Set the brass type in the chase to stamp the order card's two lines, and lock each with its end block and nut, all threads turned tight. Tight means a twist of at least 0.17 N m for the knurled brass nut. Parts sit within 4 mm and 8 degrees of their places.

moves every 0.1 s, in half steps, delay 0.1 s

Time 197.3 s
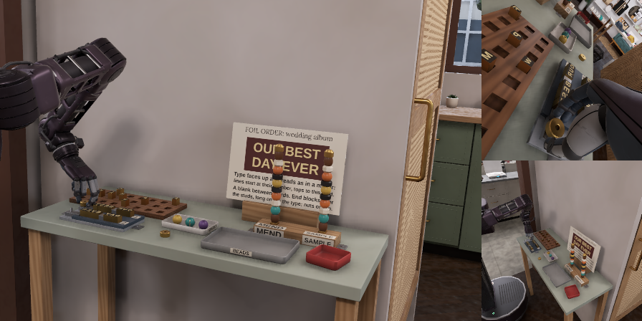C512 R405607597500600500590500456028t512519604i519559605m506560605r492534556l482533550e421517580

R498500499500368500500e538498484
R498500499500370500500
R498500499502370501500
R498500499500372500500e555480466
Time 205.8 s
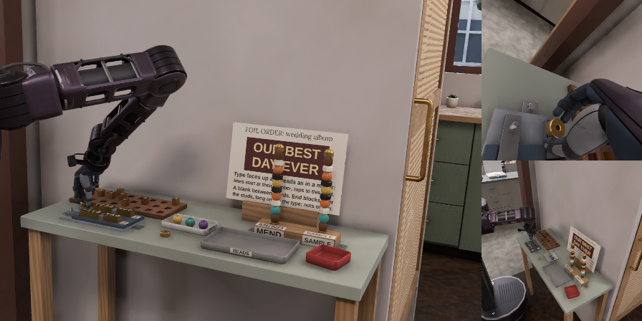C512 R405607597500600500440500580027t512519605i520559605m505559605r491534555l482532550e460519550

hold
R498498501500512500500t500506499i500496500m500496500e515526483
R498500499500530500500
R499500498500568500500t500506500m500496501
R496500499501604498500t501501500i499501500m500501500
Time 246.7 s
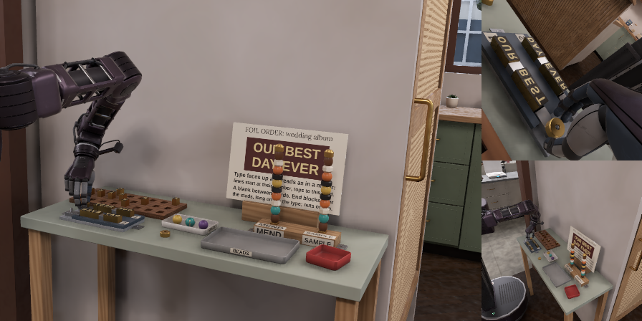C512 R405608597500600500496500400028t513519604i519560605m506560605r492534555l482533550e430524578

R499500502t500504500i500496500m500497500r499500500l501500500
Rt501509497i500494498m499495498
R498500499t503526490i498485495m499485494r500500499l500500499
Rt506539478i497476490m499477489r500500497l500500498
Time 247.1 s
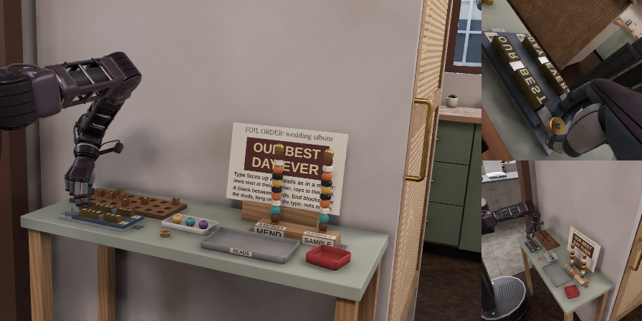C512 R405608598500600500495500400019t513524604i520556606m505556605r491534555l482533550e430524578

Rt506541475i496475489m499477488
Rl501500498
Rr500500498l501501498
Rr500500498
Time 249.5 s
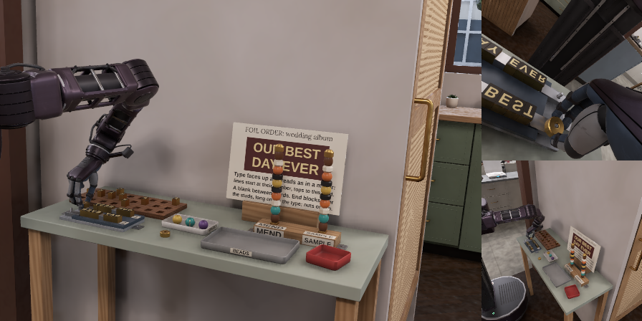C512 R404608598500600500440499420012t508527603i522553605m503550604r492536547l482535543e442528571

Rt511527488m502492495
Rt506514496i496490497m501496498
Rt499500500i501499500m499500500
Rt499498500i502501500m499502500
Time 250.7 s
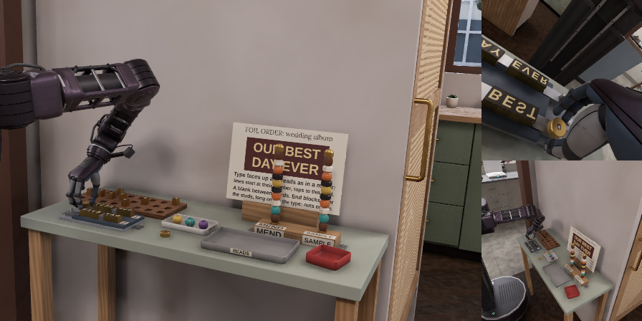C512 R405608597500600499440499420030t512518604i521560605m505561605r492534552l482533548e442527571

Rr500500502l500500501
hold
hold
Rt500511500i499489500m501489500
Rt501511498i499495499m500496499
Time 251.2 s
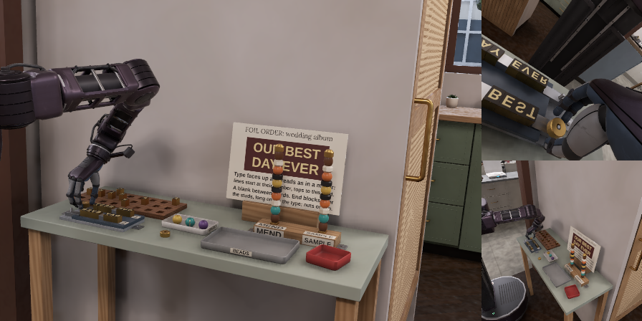C512 R405608597500600499440499420028t512519604i520560605m505560605r492534555l482533550e442527571

Rt500503500i500496500m500497500
Rt501509497i499495498m500495498
Rt503526490i498485496m500486495r500500498l501501499
Rt506539478i497478491m499479490l501500498
Rt506542474i497477490m498477488r500500497
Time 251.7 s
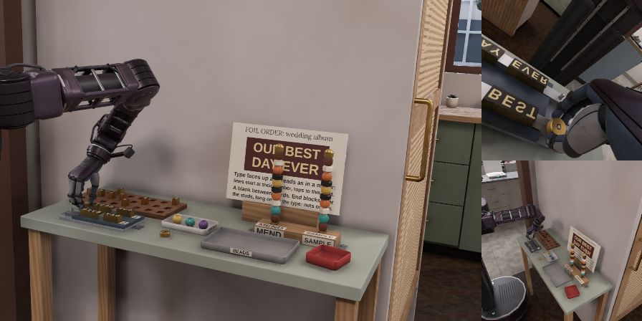C512 R405608597500600499440499420017t512525604i520554605m506555605r492534555l482533549e442527571

Rl500500498
Rt505539477i495482492m498478489r500500498l500500498
Ri498480491r500500498
R493498502501506498500t506541475m498476488r500500498l501501498
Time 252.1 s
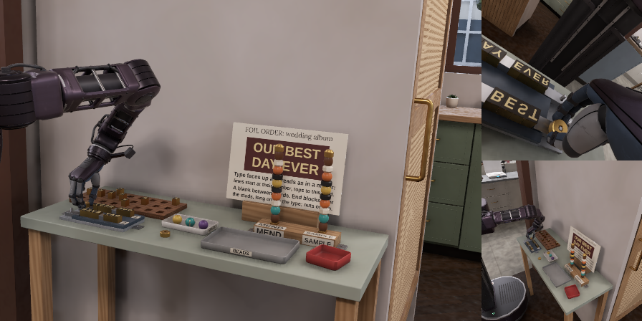C512 R406608597500600499440499420014t513526604i520551605m506555605r492534552l482533547e442527571

R494498500502516501500t505538478i494486494m499477488r500500498
R491498502502524501500t505536479m499478489r499500498l500500498
R491498502500528500500t505535480i498486494r499500498l500500498
R491498502500528500500t505534482i497488495m500479490
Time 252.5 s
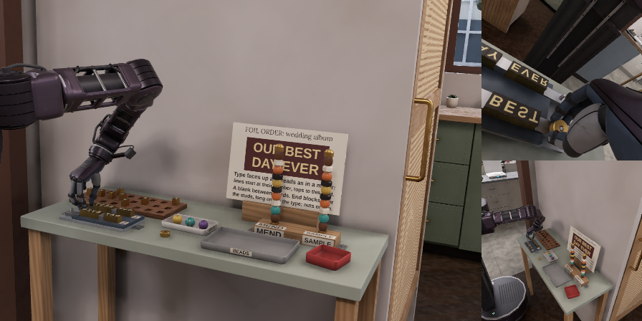C512 R406608597500600500434500425013t512527604i521548604m504555605r492534550l483534545e444527569

R494498500502528501500t505533483i497489495m499480490r500501499l500501499
R494498500502528501500t505532484i497490495r500501499e525506478
R494498500500528500500t506530486i497492497m494481491
R493498502500528500500t504528487i498494498r500501499l500501499
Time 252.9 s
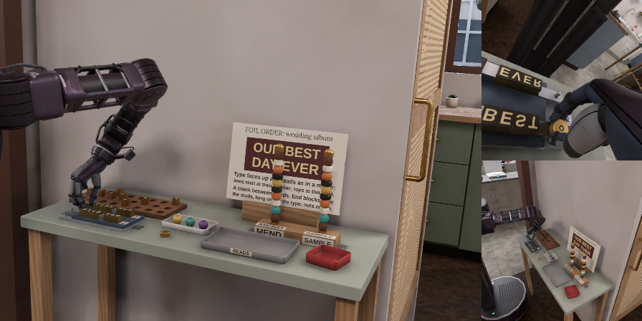C512 R406608596500600500422500438012t512527604i521547604m510556605r492535548l482534543e447527566

R491498504500528500500i498495498m494481491
R491498504502522501500r500501499
R492496506502514501500t501527488i498494498m497478490
Rt498519489i498489495m500483492
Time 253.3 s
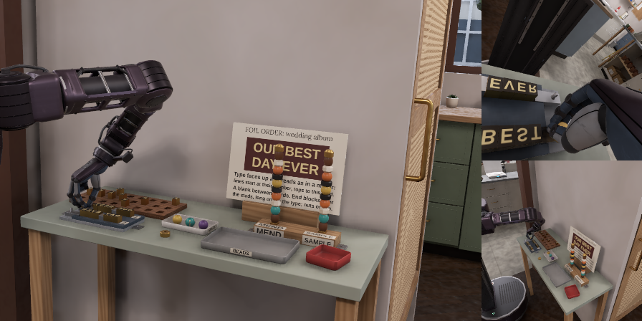C512 R406608595500600499413499452000t519538601i519546603m504553605r492535547l482535542e450527563

Rt498517491
Rt497515492i499488495m500486494
Rt496513493i499490496
Rt495505497i499495498m502491496r500500501l500500501
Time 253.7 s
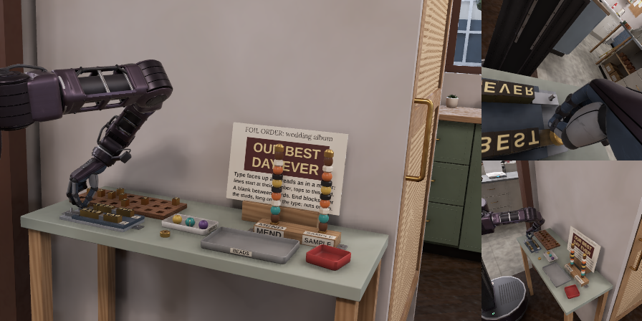C512 R405608595500600499412499453000t520540600i519547604m503551605r492536547l482535542e451527563

Rt493491502i499505500m501501499r500499503l500499502
Rt492480504i501512501m500508500r500498507l501497505
Rt491477504i501512501m500509500r500499505l501498506
Rt489474505m500508501
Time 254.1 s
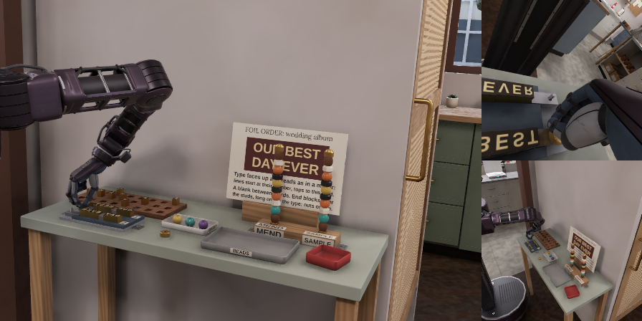C512 R405608595500600499411499454002t521539600i519552604m505554605r492534550l482534545e451527563

Rt487474503m500503500r500500502
Rt493488501l500500501
R498496499t500501500m500499500r500500502l500500501
R499478498t503507500
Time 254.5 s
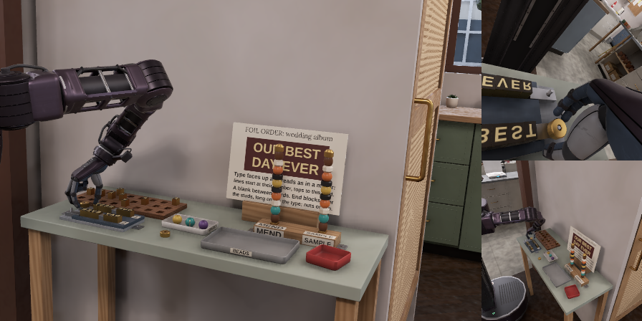C512 R405608597500600500411500454037t510511604i520560605m505561605r492534554l482533549e451527563

R501460498500496500500r500500501
R510456494500468500500
R524466490500436500500
R542476485501406498500
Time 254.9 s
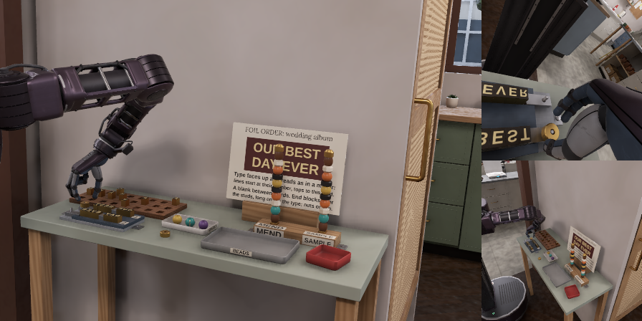C512 R406602596500600500415500448030t512518604i520560605m505560605r492534555l482533550e451524562

R555482480501388498500e463468527
R563484476501380498500e445438534
R565486475498378499500e437424530
R565488475499378498500e454436514
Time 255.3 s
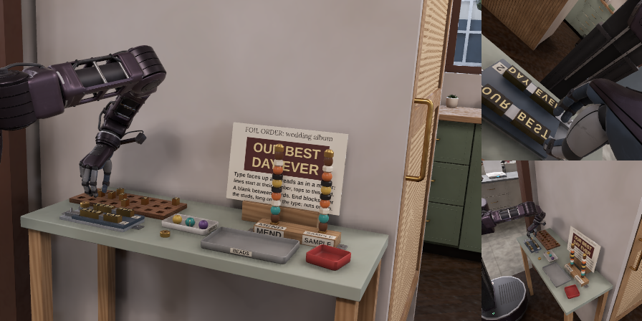C512 R417598593499600501468501405030t512518604i520560605m505560605r492534555l482533550e444518567

R567490475499378498500e480452496
R569490476499378498500e499456483
R567492475499378498500e510456472
R565494475500378500500e519456462
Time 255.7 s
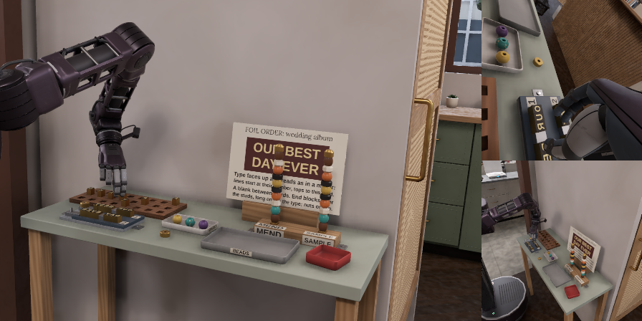C512 R430596588500600500547500412030t512518604i520560605m505560605r492534555l482533550e439507567

R565496475500378500500e541466445
R565496475500378500500e573490419
R565500475500378500500e605520386
R565502475500378500500e622548348
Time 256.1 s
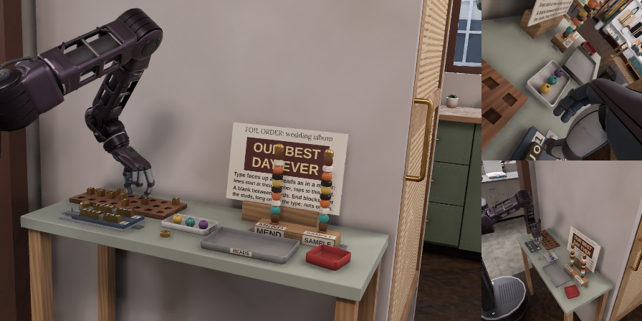C512 R443596583499600500596500474030t512518604i520560605m505560605r492534555l482533550e447501557

R565504475502378501500e616570310
R563508474502378501500e592584285
R559512475502382499500e556590287
R545518481502392499500e527584323
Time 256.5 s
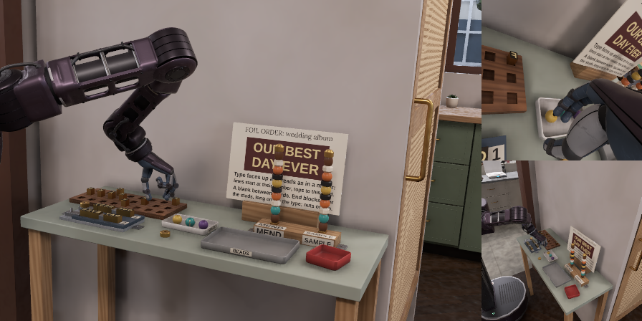C512 R456597579499600499585502552030t512518604i520560605m505560605r492534555l482533550e469512523

R530520488504408499500e506570375
R514514494504444499500e498542433
Re497524466
hold
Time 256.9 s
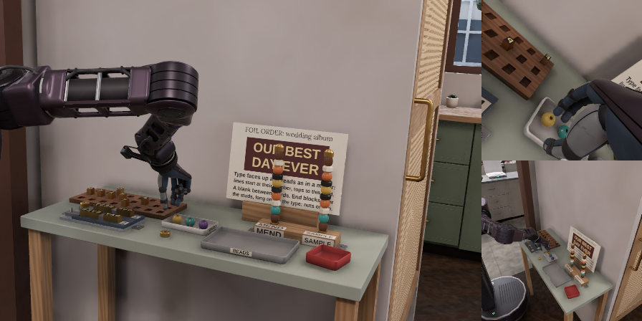C512 R463600576500600500541500591030t512518604i520560605m505560605r492534555l482533550e472525498

R499500502500498500500
hold
R498500499500500500500
R498500499 B496499500
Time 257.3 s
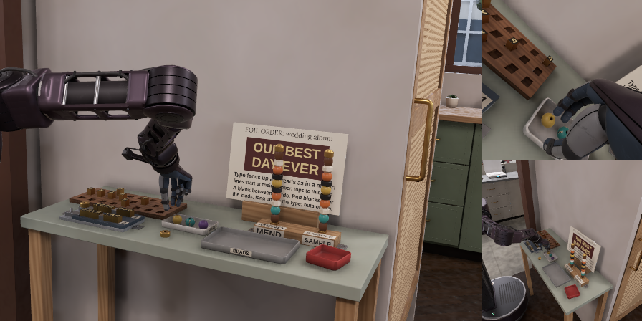C512 R463600576500600500538500593030t512518604i520560605m505560605r492534555l482533550e472526497

B485495500
B472491500
B466489500
B473491500
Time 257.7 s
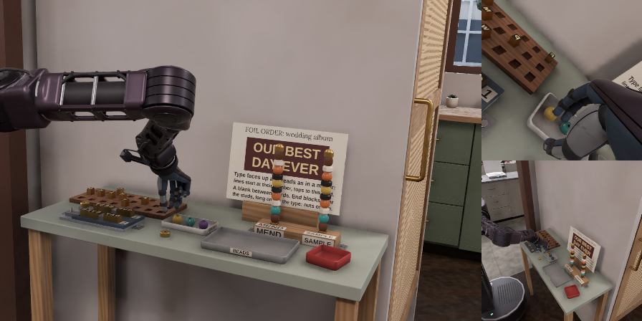C512 R462601571500600500538500592030t512518604i520560605m505560605r492534555l482533550e470526490

hold
hold
hold
hold
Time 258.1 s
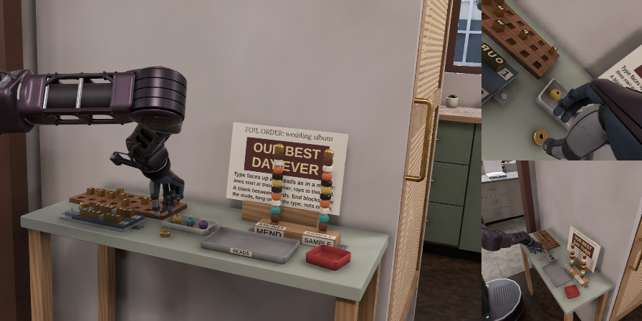C512 R460600563500600501538500592030t512518604i520560605m505560605r492534555l482533550e469526484

hold
hold
hold
hold
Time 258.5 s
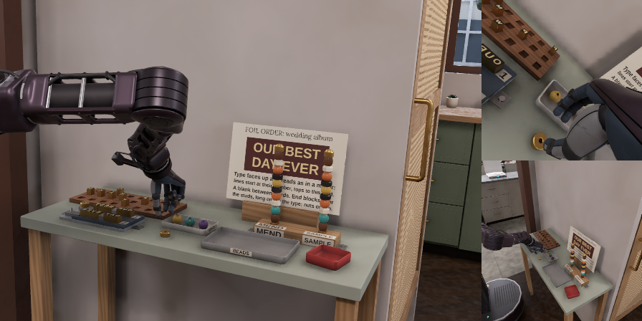C512 R461600563500600500538500592030t512518604i520560605m505560605r492534555l482533550e469526484

R503526497500502500500e501522496
R505550491e502536499
R505558489e502542499
R501544496e503530503
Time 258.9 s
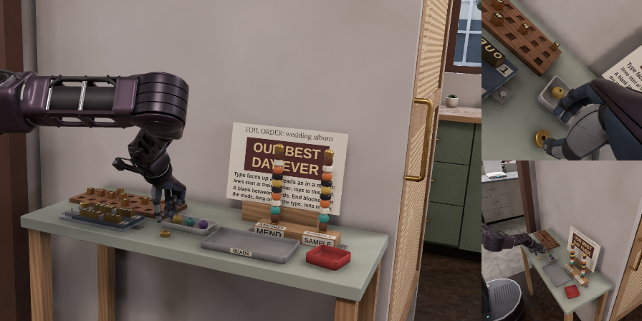C512 R461605563500600500539500592030t512518604i520560605m505560605r492534555l482533550e469529484

R500532500e503522505
R498524501
R498514499
hold
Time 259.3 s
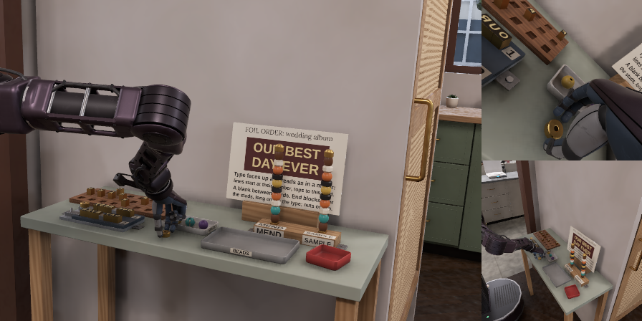C512 R462612562500600500539500592030t512518604i520560605m505560605r492534555l482533550e469534485

hold
hold
Rt500504500i500495500m500495500
Re497508495
Ri500495500m500495500
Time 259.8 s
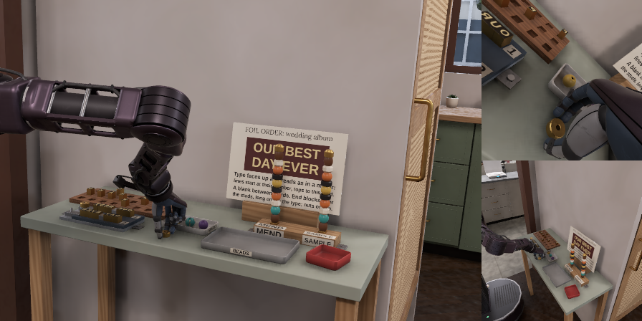C512 R462613562500600500539500592026t512519604i520558605m505558605r492534555l482533550e469534485

Rt500504500i500496500m500496500
Rt500504500
Rt500505500
Rt501504499m500498499
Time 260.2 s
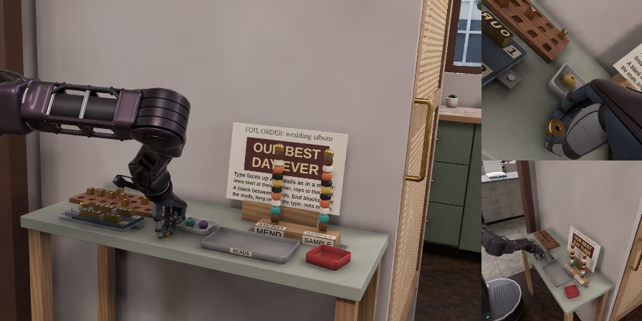C512 R462613562500600500539500592021t512521605i520553605m505554605r492534555l482533550e469535484

R499502502t501511497i499495498m500495498r500500498l500500499
Rt502517494i498492497m500492496l500500498
Rt502518495r500500497l501500498
Rt502518495i499492498m499492497l501500498
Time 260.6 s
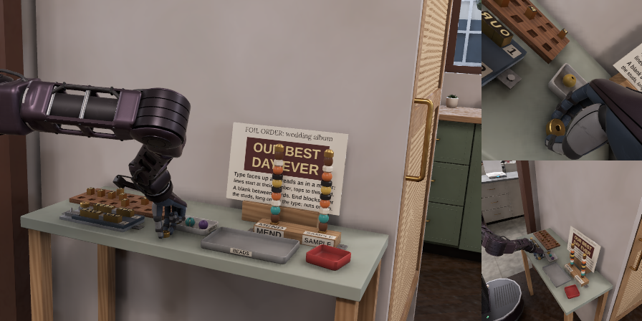C512 R462613562500600500539500592018t513523604i520552605m506553605r492534554l482533549e469535484

Rr500500498l501500498e498506493
Rt501517495r500500498
Rr500500498l500500498
R498484499e496506484
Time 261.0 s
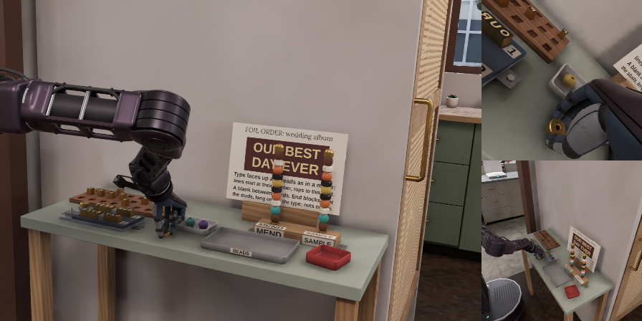C512 R462613562500600500539500592017t513523604i520552605m505553605r492534551l483533546e469535484

R498454499r500500498l500500498
R484436506500496500500
R456438517500486500500
R423456530498474499500i498491497r500501499l500501499
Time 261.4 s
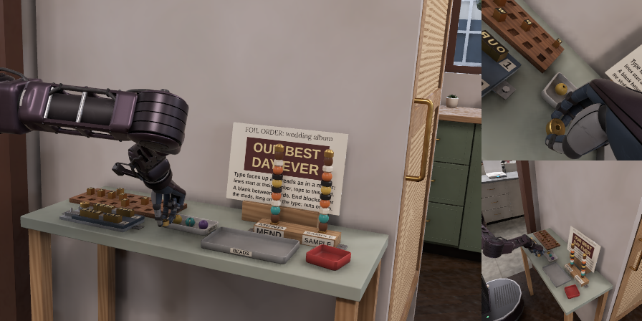C512 R460604563500600501538500593017t513523604i520552605m505553605r492534549l482533544e469535481

R395468541498466499500
R378478549500464500500
R370486548500464500500r499501499l500501499e506490597
R366492549500462500500e499492612
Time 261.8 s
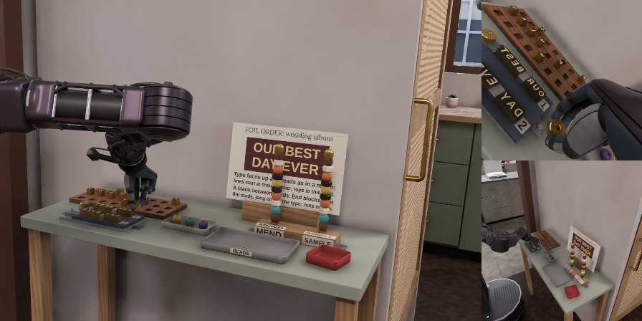C512 R440598571500600500517500599017t512523604i520553605m505553605r492535548l482534544e470533491

R370498548500462500500e490496618
R372504549500462500500e480506621
R375510546501462502500e469510618
R389520541501464502500
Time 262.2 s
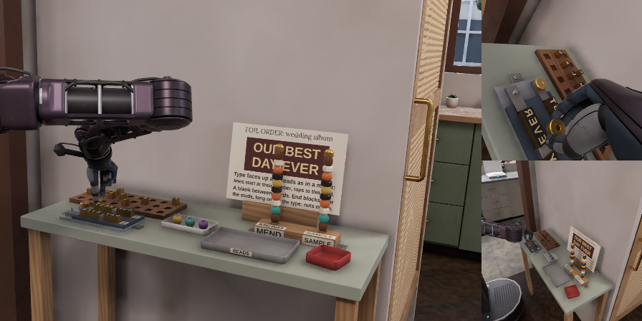C512 R415598580501600500491501600017t513523604i520553605m505553605r491535547l482535543e468532514

R417532530500468500500
R449528519500476500500
R477516506
R494504500
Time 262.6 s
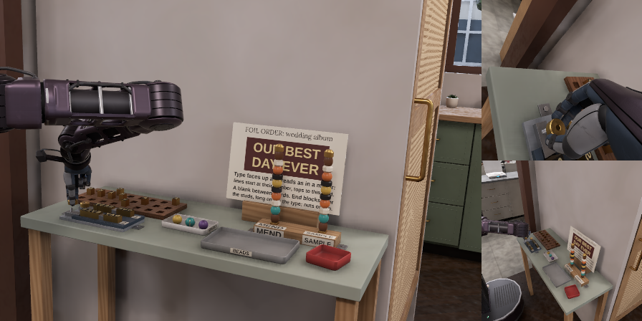C512 R400603586500600499472501596017t513523604i520553605m505553605r491535547l482535543e462536531

hold
Rt500516495i499491497r500501499
hold
R496500499
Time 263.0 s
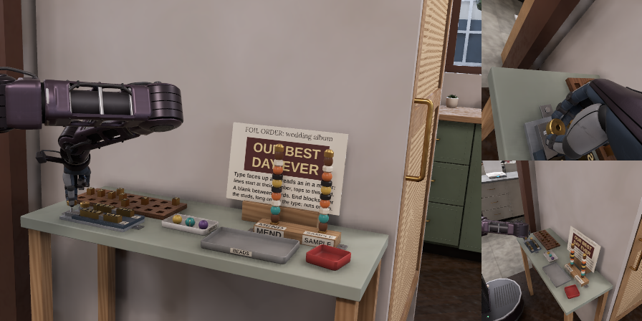C512 R400604586500600500471500596017t512523604i520552605m505553605r491536547l482535543e462536532

R495502496
R495504496
R498508499
R498514501
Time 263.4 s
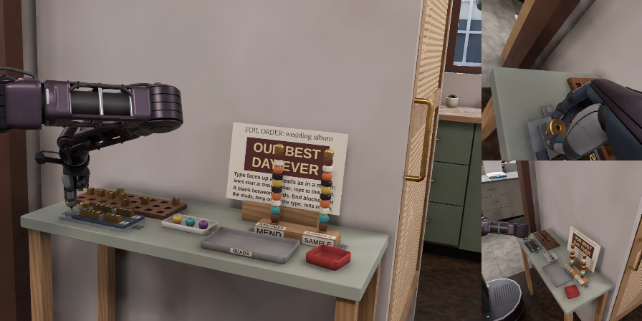C512 R399604585500600500471500596017t512523604i520552605m505553605r491536547l482535543e462537532

R498518499
R498514499
hold
hold
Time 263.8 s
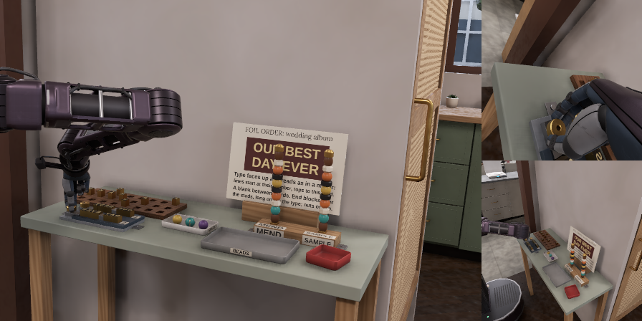C512 R400607585500600500471500596017t511523604i520552605m505553605r491536547l482535543e461539532

R498498499500524500500t502518494m500491496
R498500499500548500500t502519494i498490497m500490496
R498500499500568500500
R498500499501574498500e468522547
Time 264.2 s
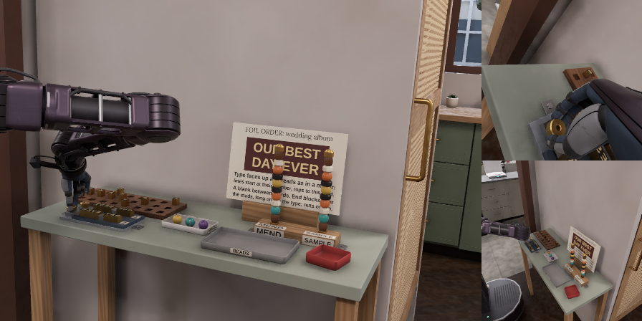C512 R400607585500600500491500600017t511524604i520552605m505553605r491536547l482535543e461542532

R496500499500578500500e450468580
R494500500498584499500t502517495i499491497e419402616
R496500499498588499500e376356631
R498500499499594498500t504515495i499492497m500491496e360368614
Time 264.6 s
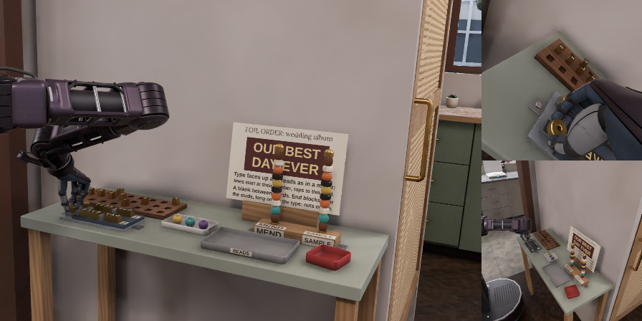C512 R399607586499600500544501590017t510524604i520552605m505554605r491536547l482535543e452538546

R501498498499608496500t505515496e361406586
R500498500499622498500i499493498m500491497e384448559
R500498500498630499500t504517495i498492497m500490496e406472540
R498498499498632499500e428486527
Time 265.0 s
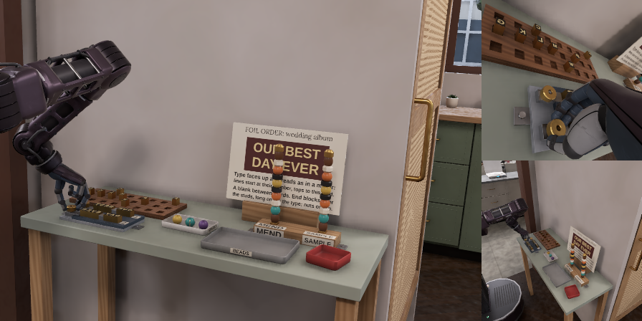C512 R400607586500600501593500537017t511523604i520552605m505554605r491536547l482535543e427518564

R498498499498632499500e449498519
R496500499500632500500e470506512
R496500499500632500500e486510506
R496498501500632500500e504514501
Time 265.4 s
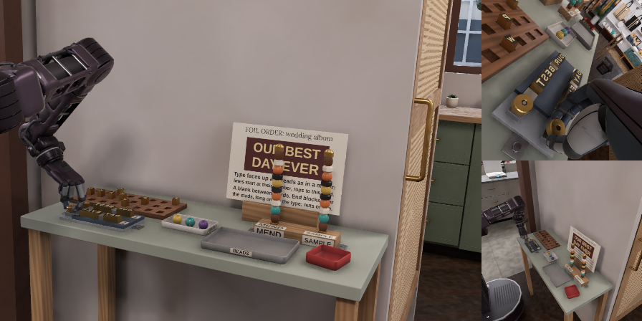C512 R400607586500600500587500450017t512524604i520552605m505553605r491536547l482535543e416517568

R498498501500632500500
R498498501502632501500
R498500501502632501500
R498500501502630501500
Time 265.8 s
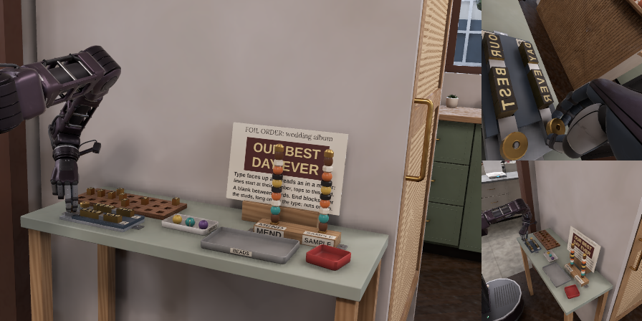C512 R400607585501600500516500401017t512524604i520553605m505554605r491536547l482535543e420521568

R498498501502632501500e592526455
R498498501502634501500e607532439
R500498500501632502500
R498498499502632501500
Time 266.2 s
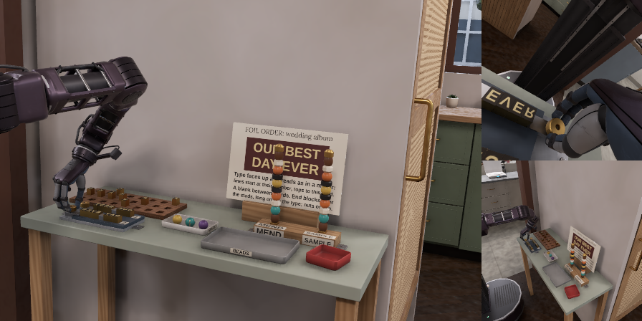C512 R400607585501600499433500425017t513524604i520553605m505554605r491536547l482535543e437526560

R498500499502632501500e575484426
R498498501502632501500
R498498499502632501500
R496498501502628501500t501517494i499489497
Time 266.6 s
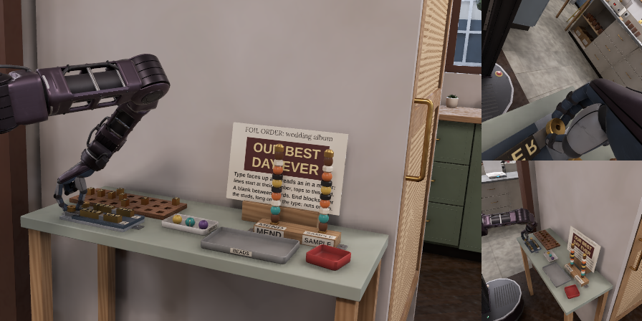C512 R400607585500600499400500505017t513524604i520553605m505553605r491536547l482535543e451524546

R498498499502586501500
hold
R500498500500508500500t502518494i498492497
hold
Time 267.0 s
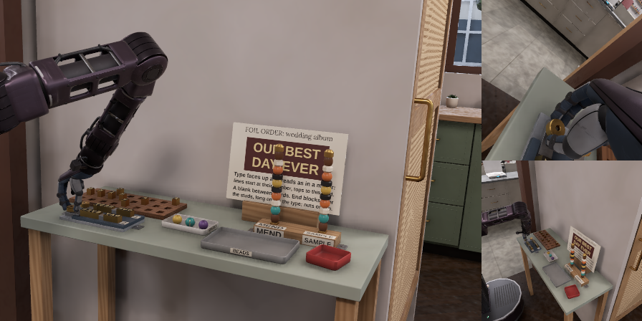C512 R400607585500600500415500552017t512523604i521551605m505553605r491536547l482535543e450513544

Rt503516495m499492497
R500498500501494498500t501509498i499495499m500495498
R500498500501482498500t500501500i500499500m500499500
R498498499500456500500t499498500i500501500m501502500
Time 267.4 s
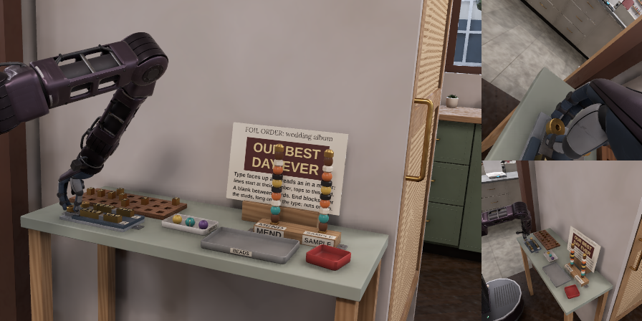C512 R400607585500600500414500551018t513523604i520553606m505554605r491536547l482535543e450513544

R498500499500416500500t499496500i500503500m500504500
R500500500500384500500t499496500i500503500
R499500502500370500500
R498500501500368500500t500499500
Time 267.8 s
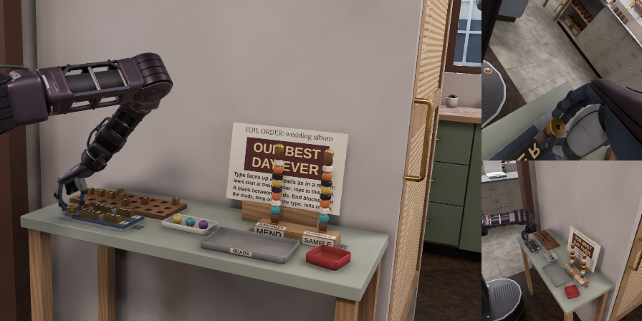C512 R400607585500600500400500495026t512519604i520557606m505558605r491536547l482535543e453523544

R496500501500366500500t500501500
R496500501500368500500
R496498501501368498500i500501500m500501500e414498567
R496500501501368498500i500502500r500499501l500500501e395466568
